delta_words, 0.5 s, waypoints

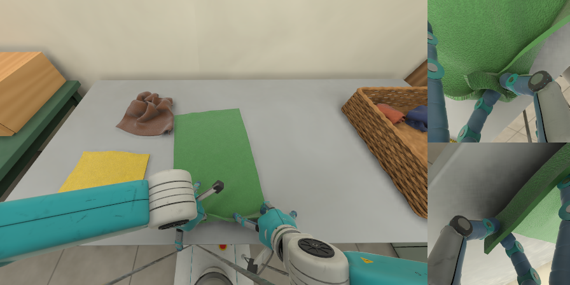R 135 452 81, -1 87 50, -4 -50 87, 1, tips 0 -8 121, 75 0 122, 0 7 120, -83 0 119. L -65 445 82, -1 100 9, 97 3 -23, 3, tips 0 11 121, 83 0 119, 0 -6 120, -76 0 121. Base. Head 0 54. Camera 485, 0 81 58, 100 0 0

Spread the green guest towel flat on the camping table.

R left 3 down 2 near 2 tipaway 0 open 19t500490502i521500487m500511503r490500492 L left 9 up 9 near 15 tipaway 13 cw 3 tipleft 1 close 3t500479486i501500498m500525479r500500500 B500500500
